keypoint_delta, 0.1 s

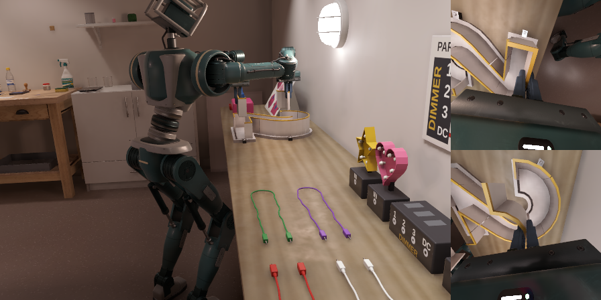R 303 302 1926, 1 100 0, 97 -1 22, 5. L 46 303 1834, -1 100 0, -100 -1 -4, 5. Base. Camera 494, -1 28 96, 100 5 0

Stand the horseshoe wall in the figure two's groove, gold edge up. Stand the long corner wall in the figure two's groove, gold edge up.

R510503501495500499504500501 L491506503496500500505500501 B500500500
